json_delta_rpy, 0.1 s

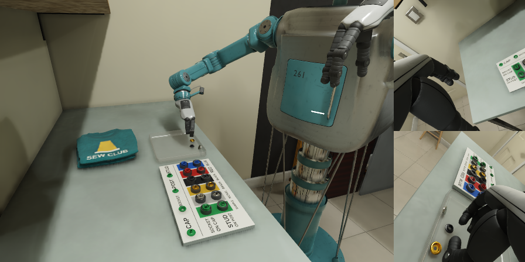R 419 -274 40, -5 6 -100, 45 89 3, 12, tips 17 27 106, 17 66 108, 6 43 74. L 398 222 350, 0 0 -100, -100 0 0, 96, tips 15 12 123, 21 -106 124, 4 -106 125. Base. Camera 866 431 429, -51 -76 -41, -83 56 0

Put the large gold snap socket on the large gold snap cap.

{"right": {"position": {"x": -2.0, "y": -3.6, "z": -3.2}, "rotation": {"roll": 0.3, "pitch": 0.4, "yaw": 2.6}}}
